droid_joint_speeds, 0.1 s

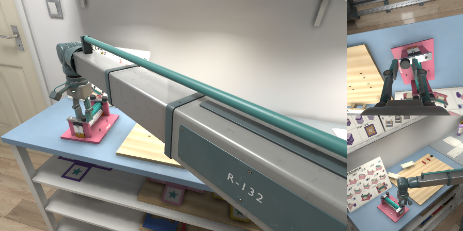R joints 34 90 181 181 0 -90 -116, 730 -459 114, 0 1 -100, 99 -14 0, 34. Torso joints 635. Base. Camera 279 109 529, 17 -84 -52, -97 -23 5

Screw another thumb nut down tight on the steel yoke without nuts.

[0.00, 0.00, -0.005, -0.005, 0.00, 0.04, -0.08, 0.85, 0.000, 0.000, 0.000, 0.00]
